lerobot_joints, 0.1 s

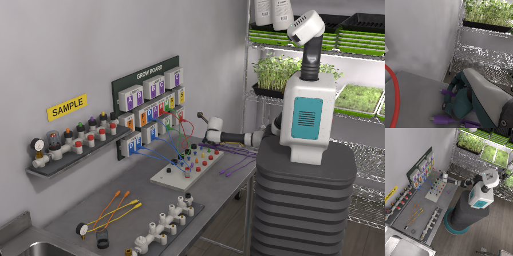R joints 14 20 70 -25 -69 121, 485 -520 3, 48 -14 -87, -28 -96 0, 1, tips 18 33 107, 19 54 109, 6 44 69, -10 40 60, -21 40 54. Torso joints 430. Base. Camera 24 1455 975, 24 -88 -40, -96 -26 0
{"j1.pos": 13.8, "j2.pos": 20.3, "j3.pos": 70.1, "j4.pos": -25.2, "j5.pos": -69.3, "j6.pos": 120.7, "grip.pos": 1, "thumb_x.pos": 18.2, "thumb_y.pos": 33.0, "thumb_z.pos": 106.9, "index_x.pos": 18.9, "index_y.pos": 54.4, "index_z.pos": 108.6, "middle_x.pos": 6.0, "middle_y.pos": 44.0, "middle_z.pos": 68.5, "ring_x.pos": -9.7, "ring_y.pos": 40.0, "ring_z.pos": 60.2, "little_x.pos": -21.2, "little_y.pos": 39.9, "little_z.pos": 54.4, "t1.pos": 429.7, "forward.pos": 0.0, "left.pos": 0.0, "turn_left.pos": 0.0}

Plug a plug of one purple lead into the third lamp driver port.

{"j1.pos": 13.5, "j2.pos": 21.1, "j3.pos": 73.6, "j4.pos": -23.9, "j5.pos": -72.1, "j6.pos": 119.1, "grip.pos": 0, "thumb_x.pos": 18.2, "thumb_y.pos": 36.0, "thumb_z.pos": 103.9, "index_x.pos": 19.9, "index_y.pos": 47.4, "index_z.pos": 104.6, "middle_x.pos": 6.0, "middle_y.pos": 43.9, "middle_z.pos": 66.4, "ring_x.pos": -9.7, "ring_y.pos": 40.2, "ring_z.pos": 58.1, "little_x.pos": -21.0, "little_y.pos": 40.1, "little_z.pos": 53.1, "t1.pos": 429.8, "forward.pos": -0.1, "left.pos": 0.0, "turn_left.pos": 0.0}
